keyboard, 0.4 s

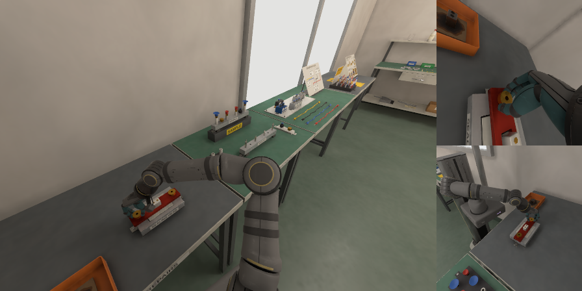R -292 560 365, 1 100 0, -100 1 -1, 21, tips 12 22 104, 19 56 106, 3 55 104. Base. Camera 626, 0 58 82, 100 0 0

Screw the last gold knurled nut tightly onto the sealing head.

> e45 x15 thumb 1 0 1
